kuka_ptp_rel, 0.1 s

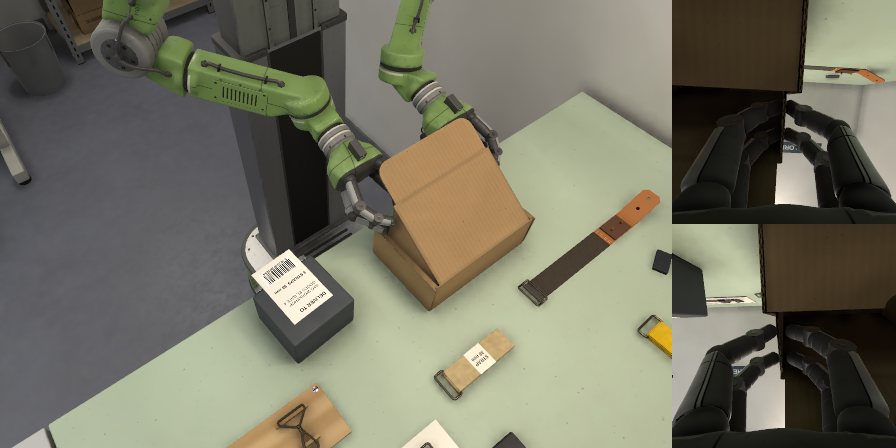R joints -45 -35 -5 118 90 52 166, 400 -121 115, 95 -1 -31, 2 100 1, 9, tips 19 -15 145, 18 10 144, -18 11 145, -18 -13 145. L joints -51 -30 -5 114 89 58 165, 411 85 112, 95 0 -30, -1 100 -3, 0, tips 18 6 146, 18 -7 145, -18 -8 146, -18 5 146. Torso joints 848. Base. Camera 741 -480 785, -47 34 -81, 60 80 -1

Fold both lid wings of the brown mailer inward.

R: PTP_REL {A1 -3.58, A2 -1.17, A3 0.16, A4 1.06, A5 -1.04, A6 3.79, A7 -2.30}
R: GRIP(7.4)
